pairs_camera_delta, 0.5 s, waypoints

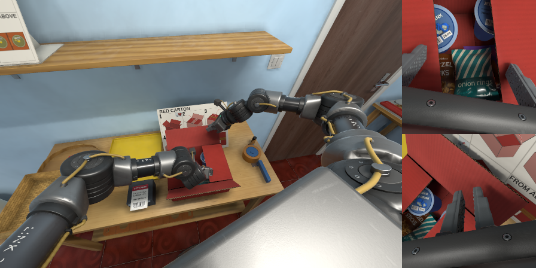R 44 -32 779, -57 29 77, 46 -65 60, 14. L -14 168 731, 7 12 99, 99 10 -8, 110. Base. Head -28 48. Camera 818, 0 -67 -74

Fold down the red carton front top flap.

R: position x=-27 y=-53 z=+75 rotation rx=-3.6 ry=+10.0 rz=+2.0 | L: position x=+0 y=+1 z=+2 rotation rx=-0.3 ry=+0.2 rz=+0.0 | base forward=+0 left=+0 turn_left=+0.0
